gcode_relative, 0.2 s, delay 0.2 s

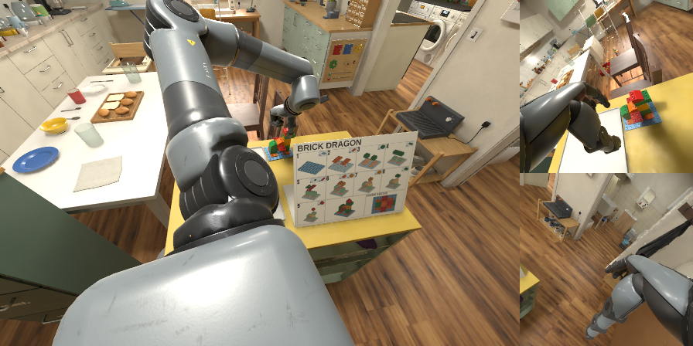R 617 -34 1320, 0 0 -100, 100 0 0, 96, tips 17 -13 122, 29 106 123, 6 107 125, -18 107 121. L 362 631 1056, 1 1 -100, 22 -98 -1, 39, tips 17 -8 123, 27 -84 125, 6 -44 75, -13 -41 66. Base. Head 71 49. Camera 76 74 1512, 21 62 -75, 95 -33 0

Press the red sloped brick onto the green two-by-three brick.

M2
